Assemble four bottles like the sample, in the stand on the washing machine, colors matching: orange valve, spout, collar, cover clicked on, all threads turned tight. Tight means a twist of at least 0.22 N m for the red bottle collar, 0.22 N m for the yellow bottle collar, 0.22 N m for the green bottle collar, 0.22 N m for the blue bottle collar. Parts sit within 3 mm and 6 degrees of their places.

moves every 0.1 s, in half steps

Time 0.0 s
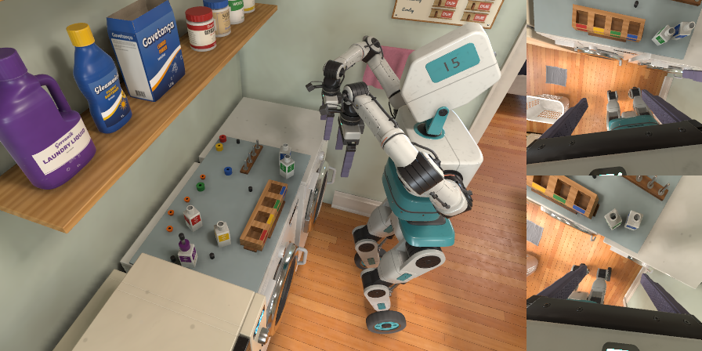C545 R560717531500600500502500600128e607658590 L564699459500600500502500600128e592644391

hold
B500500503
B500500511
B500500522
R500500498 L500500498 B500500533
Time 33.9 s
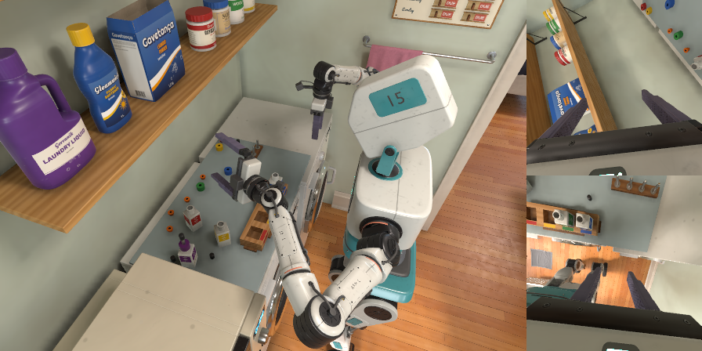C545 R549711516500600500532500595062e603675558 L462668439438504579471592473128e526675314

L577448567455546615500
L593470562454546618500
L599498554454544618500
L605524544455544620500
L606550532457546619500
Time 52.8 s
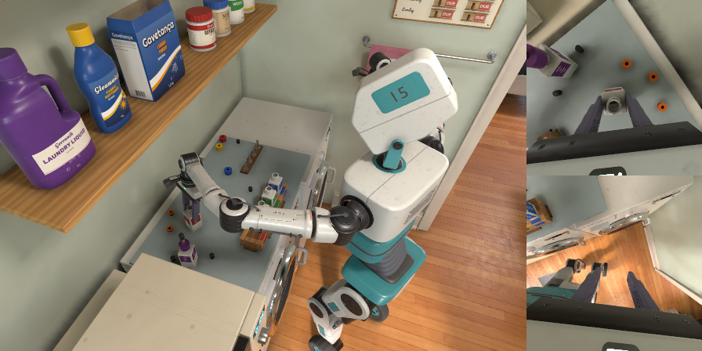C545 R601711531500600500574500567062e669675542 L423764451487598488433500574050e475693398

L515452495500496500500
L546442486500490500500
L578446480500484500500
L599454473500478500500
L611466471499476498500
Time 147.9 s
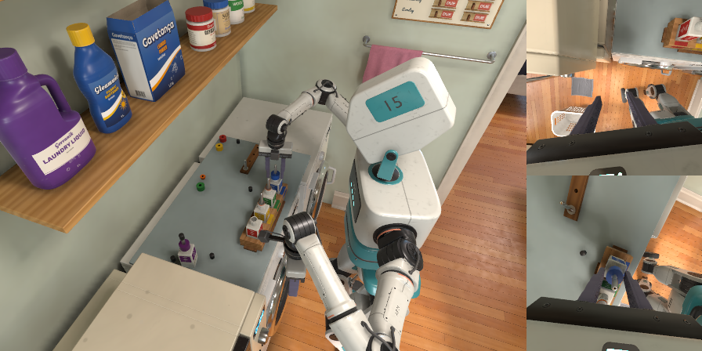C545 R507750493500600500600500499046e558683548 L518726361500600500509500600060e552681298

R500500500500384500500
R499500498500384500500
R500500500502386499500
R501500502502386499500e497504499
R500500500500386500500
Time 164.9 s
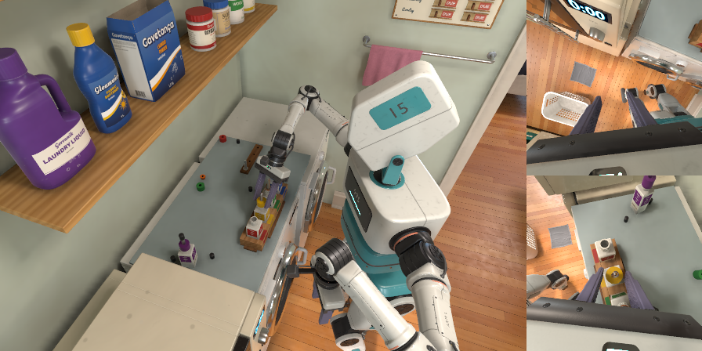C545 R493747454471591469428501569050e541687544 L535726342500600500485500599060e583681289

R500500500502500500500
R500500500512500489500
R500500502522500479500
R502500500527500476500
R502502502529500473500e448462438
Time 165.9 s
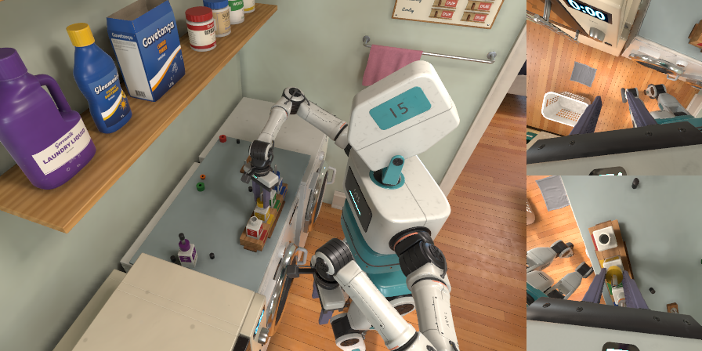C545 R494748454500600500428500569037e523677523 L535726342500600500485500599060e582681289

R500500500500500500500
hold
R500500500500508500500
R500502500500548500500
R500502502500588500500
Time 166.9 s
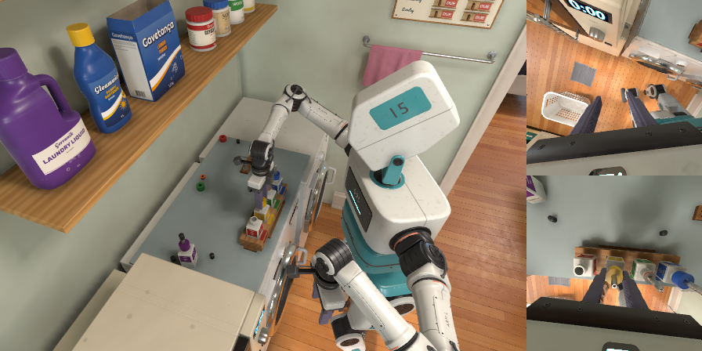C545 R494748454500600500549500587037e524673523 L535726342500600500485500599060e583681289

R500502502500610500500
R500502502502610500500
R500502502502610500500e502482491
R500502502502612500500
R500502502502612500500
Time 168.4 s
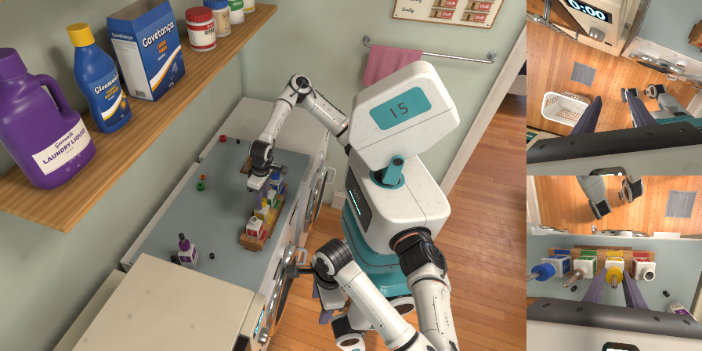C545 R494748454500600500447500415037e528661518 L535726342500600500485500599060e583681289

R500502502500610500500e498504502
R500502502500610500500
R500502500500612500500
R500502500502604500500
R500502500502564500500
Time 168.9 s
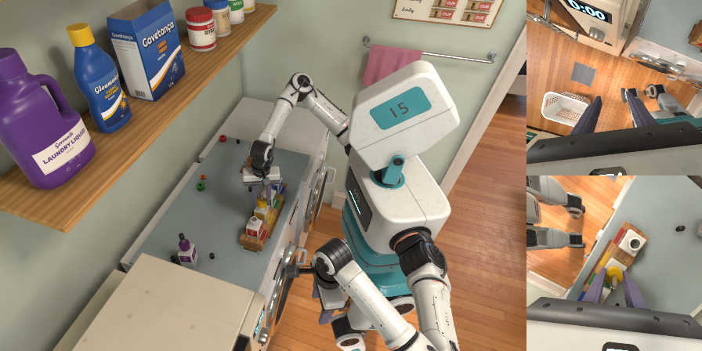C545 R494748454500600500400500498037e528659517 L535726342500600500485500599060e582681289

hold
hold
R500500502500500500500
hold
R500502500500500500510
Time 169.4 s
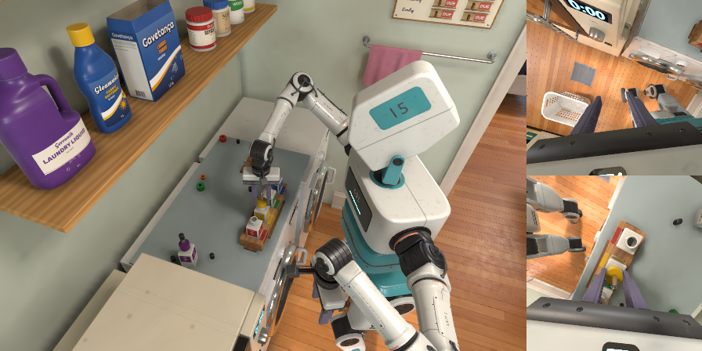C545 R494748454500600499400500502037e529659517 L535726342500600500485500599060e583681289

R500502500502500500509
hold
hold
R500498500500492500500
R500498500500452500500
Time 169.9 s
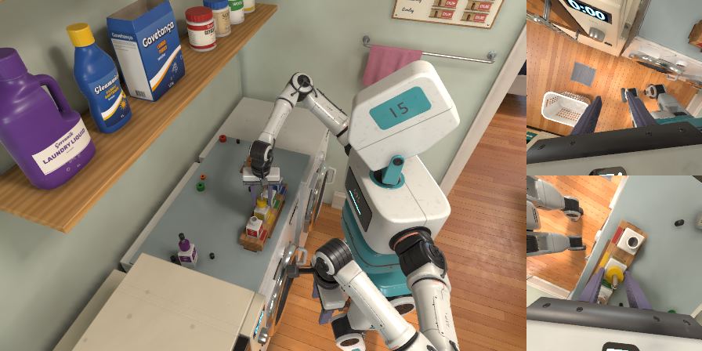C545 R494749454500600500400500500046e528659517 L535726342500600500485500599060e583681289

R498500500500410500500
R498500500500392500500
R500500500500388500500
R500500500500388500500e496518509
R500500500500388500500
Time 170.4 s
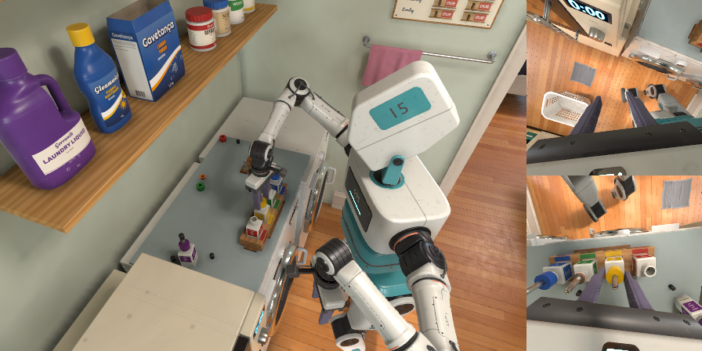C545 R494748454500600500454500411046e526665520 L535726342500600500485500599060e583681289

R500500500500390500500
R500500500500390500500e495516507
R500502500500388500500
R500500500500388500500
R500500500500388498500e495514505
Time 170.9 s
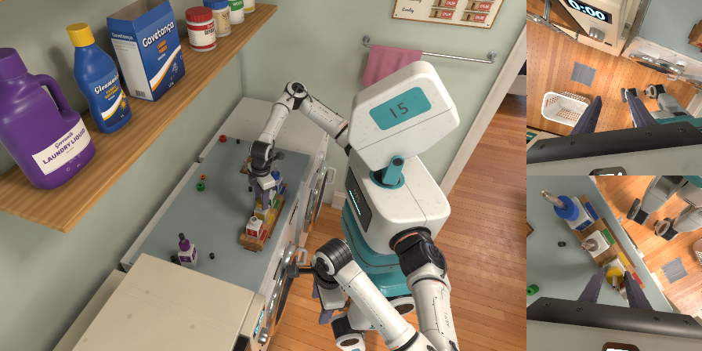C545 R494749454500600500546500411046e525670522 L535726342500600500485500599060e583681289

R500500500500388498500
R500500500500390500500
R500500500500390500500
R500500500500388500500e498510502
R500500500498388500500
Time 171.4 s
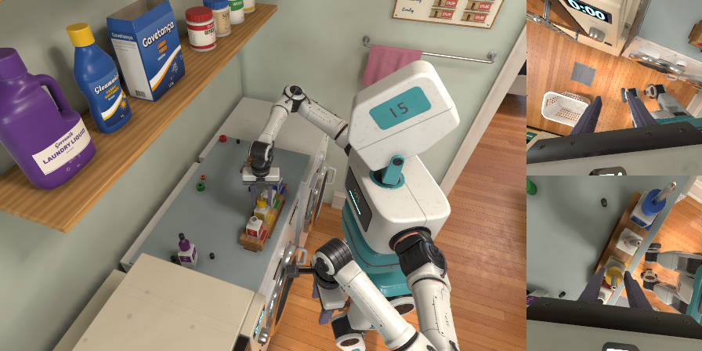C545 R494749454500600500600500509046e524674523 L535726342500600500485500599060e583681289

R500500500500388500500
R500502500500388500500e496512501
R500500498500388500500
R500500500500390500500
R500500500500390500500e496512501
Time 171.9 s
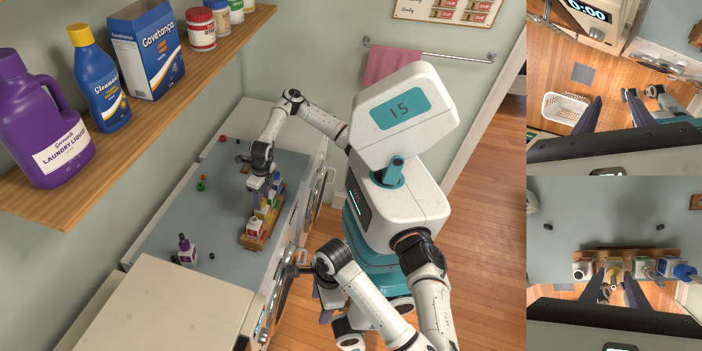C545 R494749454500600500540500592046e523678524 L535726342500600500485500599060e583681289

R500500500500388500500
R500500500500388500500
R500500500500388500500e498506498
R500500500500388500500
R500500500500396500487
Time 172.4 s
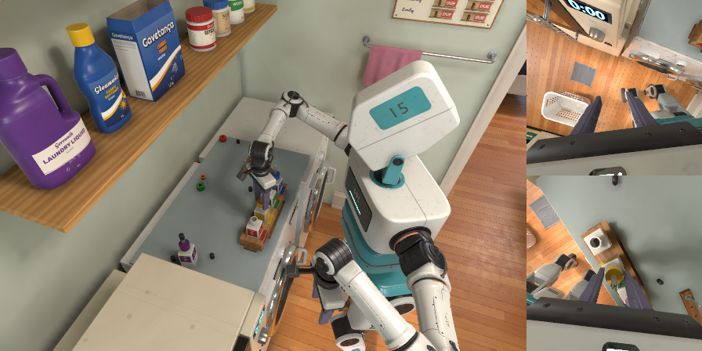C545 R494748454500600500439501579046e522681524 L535726342500600500485500599060e583681289

R500500500500436500500
hold
R500500500
hold
hold
R500500500500508500500
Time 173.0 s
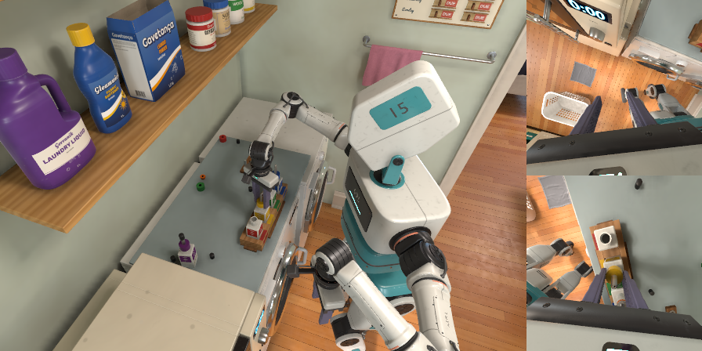C545 R494748454500600500425500567037e522682524 L535726342500600500485500599060e583681289

R500500500500548500500e502490498
R500500500500592500500
R500500500502610500500
R500500502502614500500e501488496
R500500502500616500500
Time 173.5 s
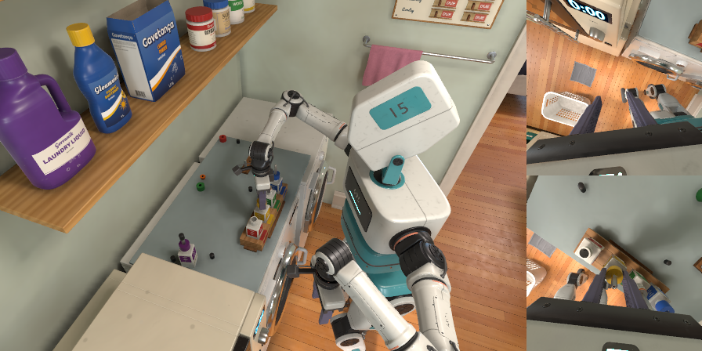C545 R494749454500600500485500599037e522680524 L535726342500600500485500599060e583681289

R500502502500616500500e504486499
R500502502502614500500
R500502502502614500500
R500500502502614500500e503484495
R500500502502614500500
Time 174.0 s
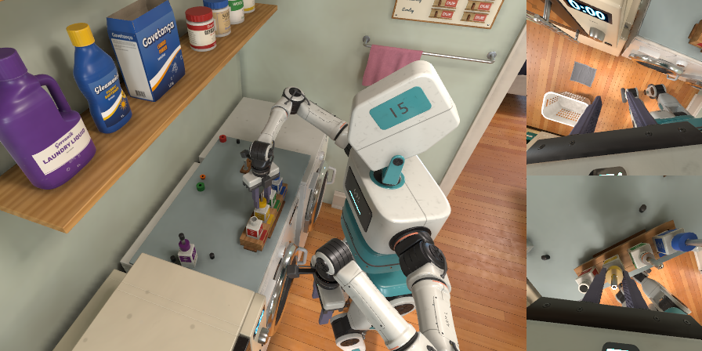C545 R494749454500600500587500549037e523676523 L535726342500600500485500599060e583681289

R500502502500614500500
R500502502500614500500e503486497
R500502502500616498500
R500502500502616498500
R500502500502614500500e503482493
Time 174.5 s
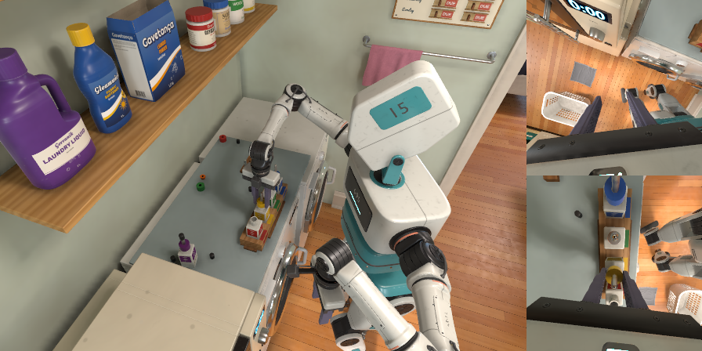C545 R494749454500600500583500444037e524673523 L535726342500600500485500599060e583681289

R502502500500614500500
R500500500500614500500
R500502500500614500500e507480492
R500502500500614500500
R500500500500614500500
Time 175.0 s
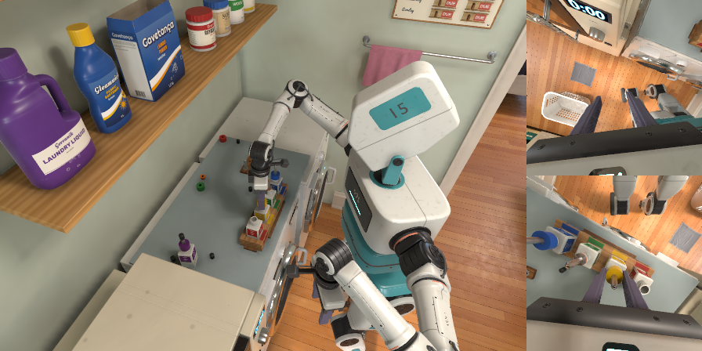C545 R494749454500600500488500401037e526668521 L535726342500600500485500599060e583681289

R500500500500616500500e507478492
R500502502500616500500
R500502500502614500500
R500502500502614500500
R500500502500614500500e509472486
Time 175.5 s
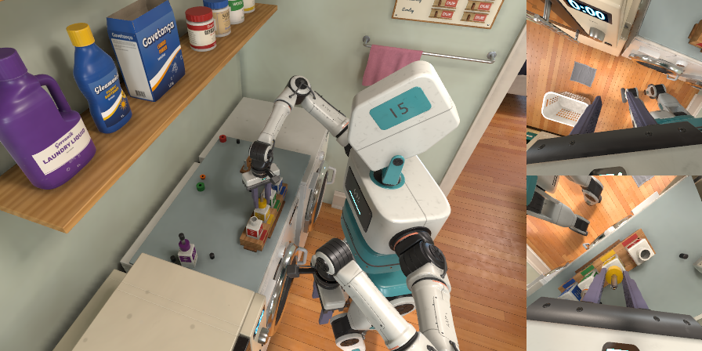C545 R494749454500600500410500456037e527663519 L535726342500600500485500599060e582681289

R500500502500606500500
R500500500502566500500
R500500500502522500500
hold
R500500502500500500500
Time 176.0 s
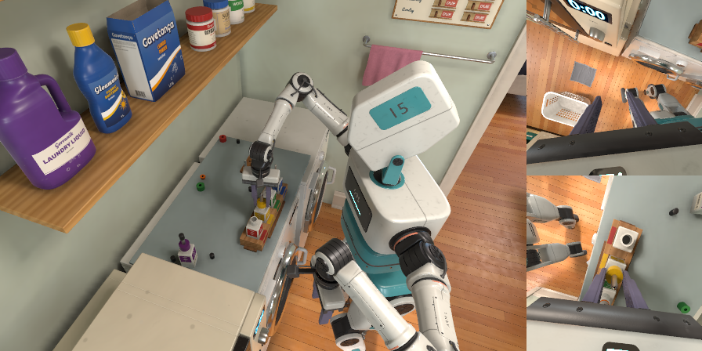C545 R494749454500600500401500516037e528659517 L535726342500600500485500599060e582681289

R500500500500500500510
R500500500500500500509
hold
hold
hold
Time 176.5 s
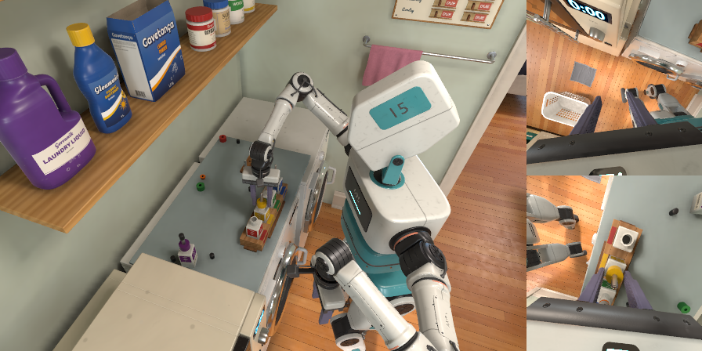C545 R494749454500600500401500516046e528659517 L535726342500600500485500599060e583681289

hold
R500500500500492500500
R500500500500452500500
R500500500500408500500
R500500500500388500500
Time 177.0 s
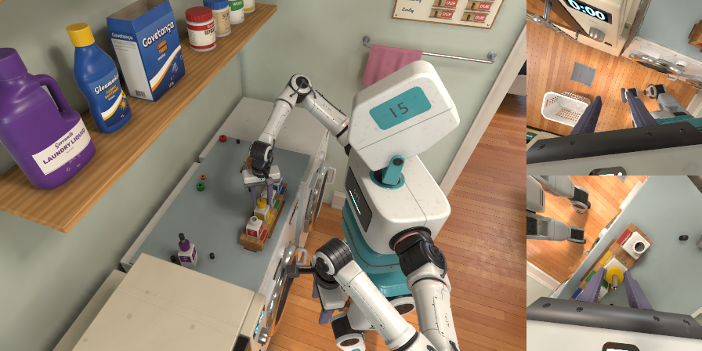C545 R494749454500600500402500480046e528661518 L535726342500600500485500599060e583681289

R500500500500386500500
R500500500500386500500e493518506
R498500500500386500500
R500500500500386500500
R500500500500386500500e495516507
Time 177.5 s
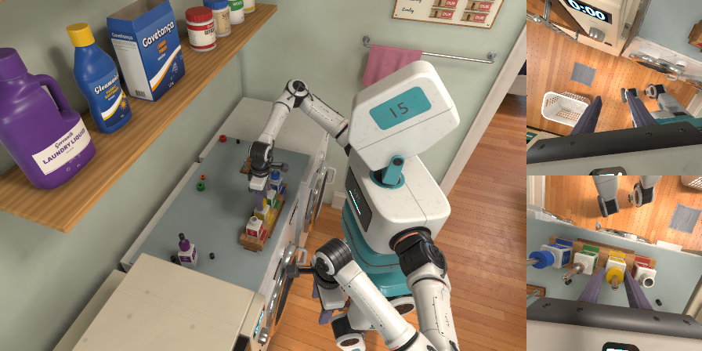C545 R494749454500600500474500404046e525668521 L535726342500600500485500599060e583681289

R500500500500386500500
R500500500500386500500
R500502500498386500500e497516507
R500502500500386500500
R500500500500386500500
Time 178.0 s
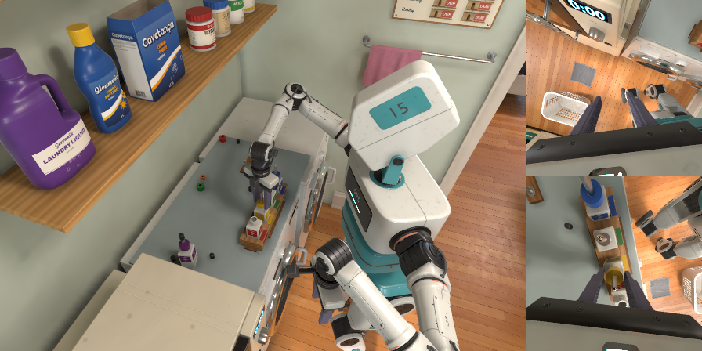C545 R494749454500600500581500441046e524672522 L535726342500600500485500599060e583681289

R500500500500386500500
R500500500500386500500e498508502
R500500500500386500500
R500498500500386500500
R500500500500386500500
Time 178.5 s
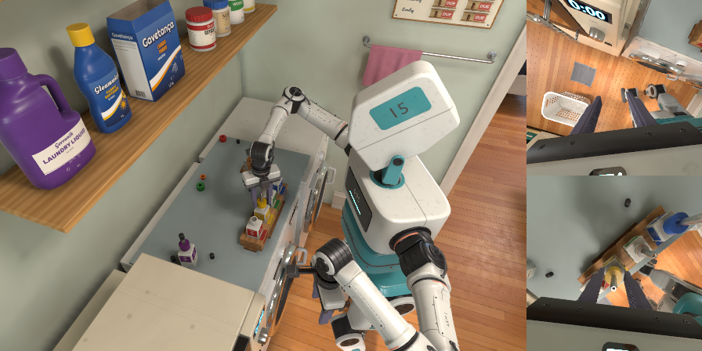C545 R494749454500600500594500535046e523676523 L535726342500600500485500599060e583681289

R500502500500384500500e496512501
R500500500500384500500
R500500500500386500500
R500500500502386500500e496510499
R500500500502386500500
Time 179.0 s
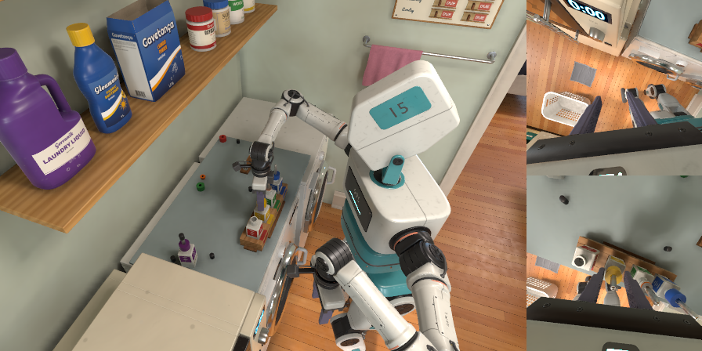C545 R494749454500600500500500600046e522680524 L535726342500600500485500599060e583681289

R500500500500386500500
R500502500500386500500e498510500
R500500500500394500487
R500500500500434500500
R500500500500478500500
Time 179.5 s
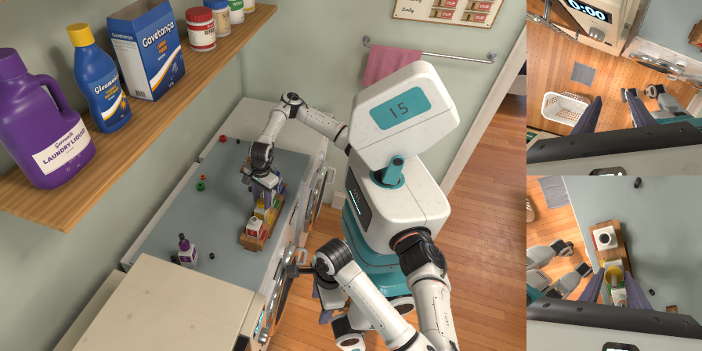C545 R494749454500600500426500567046e522683524 L535726342500600500485500599060e583681289

hold
hold
hold
R500500500500508500500
R500500500500548500500e502490500
R500500500500592500500
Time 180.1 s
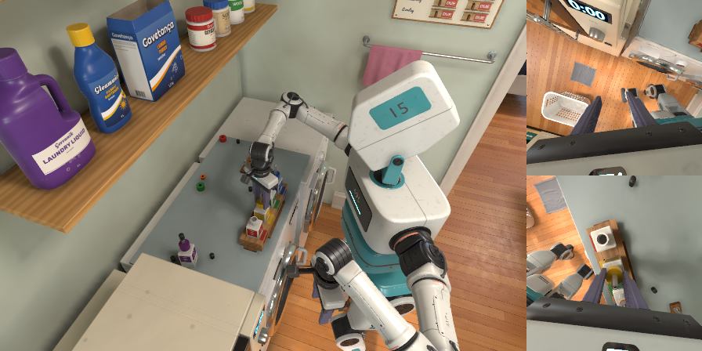C545 R494749454500600500430500572037e522682524 L535726342500600500485500599060e583681289

R500500500500612500500
R500500500500614500500e504486499
R500500500500614500500
R500500500500614500500
R498500500500614500500
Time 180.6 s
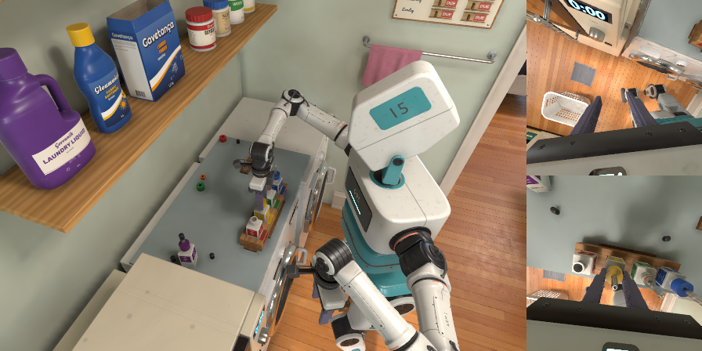C545 R494749454500600500529500596037e522679524 L535726342500600500485500599060e583681289

R498500502500616500500e503484497
R500500502500616500500
R500500502502614500500
R500500500502614500500e503484495
R500500500500614500500
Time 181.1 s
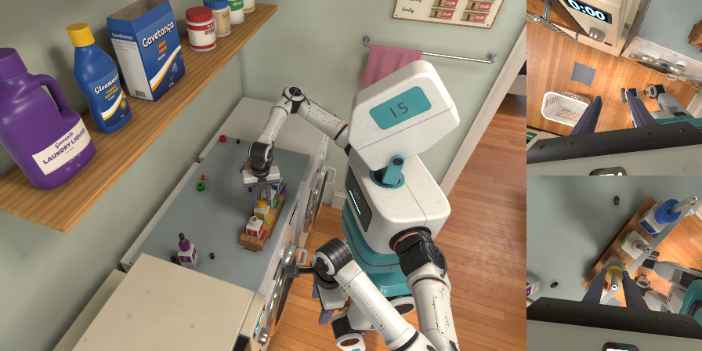C545 R494749454500600500600500507037e523675523 L535726342500600500485500599060e583681289

R500500500500614500500
R500500500500614500500e503484495
R500500500500616500500
R500500502502616500500
R500500502502614500500e505480493
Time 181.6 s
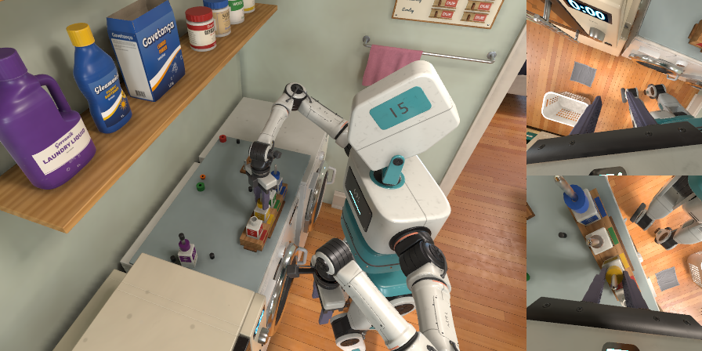C545 R494750454500600499560499420037e524672522 L535726342500600500485500599060e583681289

R500500502502614500500
R500500502502614502500
R500500502502614500500e507478492
R500500502502614500500
R500500500502614500500
